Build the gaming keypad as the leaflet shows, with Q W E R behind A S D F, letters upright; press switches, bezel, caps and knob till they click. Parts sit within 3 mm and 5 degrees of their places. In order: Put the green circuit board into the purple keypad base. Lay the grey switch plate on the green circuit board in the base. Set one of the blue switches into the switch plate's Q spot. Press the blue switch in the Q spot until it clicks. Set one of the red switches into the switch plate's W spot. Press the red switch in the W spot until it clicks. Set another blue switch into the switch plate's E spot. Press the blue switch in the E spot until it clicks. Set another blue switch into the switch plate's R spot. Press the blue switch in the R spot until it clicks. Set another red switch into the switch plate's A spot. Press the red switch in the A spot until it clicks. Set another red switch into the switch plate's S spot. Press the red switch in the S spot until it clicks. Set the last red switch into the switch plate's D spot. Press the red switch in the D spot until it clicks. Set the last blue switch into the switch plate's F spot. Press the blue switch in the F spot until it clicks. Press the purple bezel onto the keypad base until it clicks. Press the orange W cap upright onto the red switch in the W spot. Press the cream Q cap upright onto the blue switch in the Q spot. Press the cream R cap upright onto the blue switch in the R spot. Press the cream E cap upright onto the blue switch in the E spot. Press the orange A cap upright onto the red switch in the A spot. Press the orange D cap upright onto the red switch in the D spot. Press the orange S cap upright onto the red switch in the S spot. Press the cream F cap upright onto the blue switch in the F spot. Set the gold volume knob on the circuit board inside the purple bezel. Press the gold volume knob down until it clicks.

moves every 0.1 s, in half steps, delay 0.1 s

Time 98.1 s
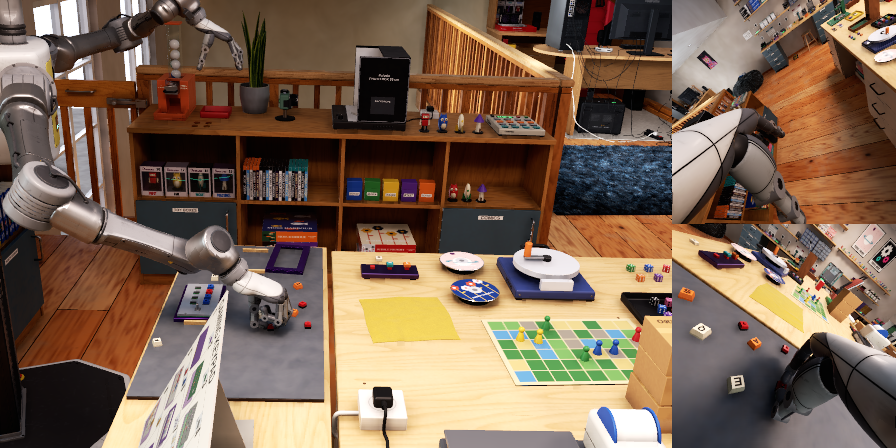C523 R470704579507600500600493498001t518538622i519563624m507547574r489543566e364621552 L414599792500600500407500464104t509510633i525388635m506387635r489387631e327583837

R444448543497500497500e472466480
R421456563497500494500t500508498i501493497m500501497r500501498e459478479
R407470575497502494500t500508497i501492496
R401484581496502496500
R401492581496500496500t501508497m500500498r500501498
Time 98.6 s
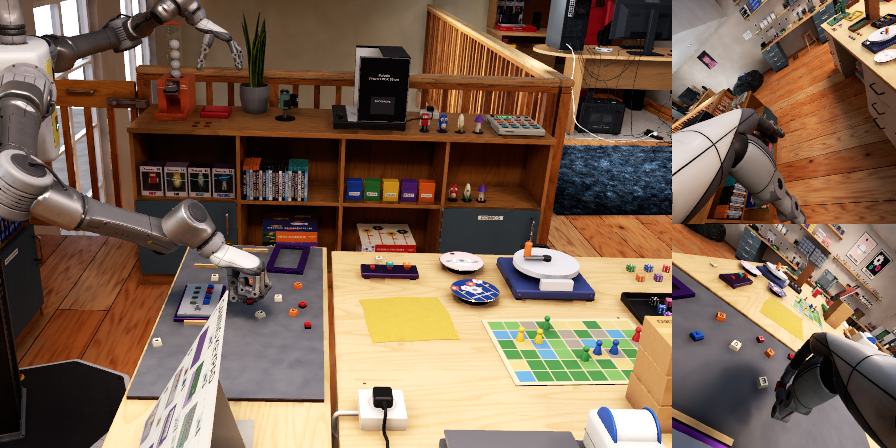C523 R455693591511599497599489498001t518539622i519563624m507548570r489545563e354615547 L413599792500600500407500464104t509510633i525388635m506387635r489387631e327583837

R401498581497500494500
R401504581497502494500e465554509
R408512576496502496500
R419520567497500497500
R447526543499500499500
